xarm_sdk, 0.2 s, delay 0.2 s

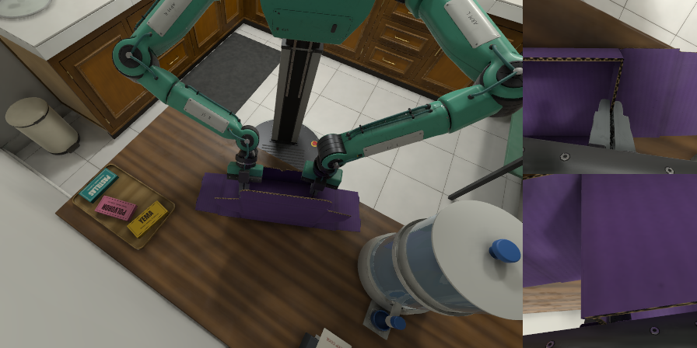R 616 -138 38, 67 2 -74, -3 100 0, 3. L 564 93 69, 11 0 -99, 16 99 2, 2. Base. Camera 910 -56 806, -46 -4 -89, -14 99 3
right.set_servo_cartesian([616.1, -137.8, 38.3, 180.0, 42.3, -178.1])
right.set_gripper_position(20)
left.set_servo_cartesian([564.1, 92.7, 68.6, 179.1, 6.0, 170.8])
left.set_gripper_position(16)
base.move(0.0, 0.0, 0.0)

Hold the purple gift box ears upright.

right.set_servo_cartesian([616.4, -139.8, 33.2, 180.2, 43.0, -178.0])
right.set_gripper_position(0)
left.set_servo_cartesian([565.1, 101.5, 67.9, 180.0, 5.9, 178.9])
left.set_gripper_position(310)
base.move(-0.2, 0.0, 0.0)
